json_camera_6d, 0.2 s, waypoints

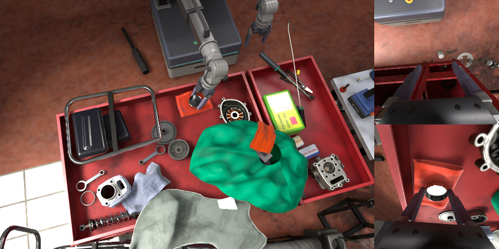R 43 -107 1234, -31 44 85, 36 88 -32, 59. L 336 -408 1360, -1 35 94, 97 -24 9, 80. Camera 1150, 1 -35 -94
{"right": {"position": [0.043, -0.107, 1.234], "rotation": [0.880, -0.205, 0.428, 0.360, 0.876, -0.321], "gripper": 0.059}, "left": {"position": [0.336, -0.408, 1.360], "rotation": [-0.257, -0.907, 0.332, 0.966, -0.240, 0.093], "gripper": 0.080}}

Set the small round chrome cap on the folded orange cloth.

{"right": {"position": [0.042, -0.107, 1.234], "rotation": [0.881, -0.206, 0.427, 0.360, 0.877, -0.319], "gripper": 0.072}, "left": {"position": [0.336, -0.407, 1.360], "rotation": [-0.257, -0.907, 0.333, 0.966, -0.239, 0.093], "gripper": 0.080}}
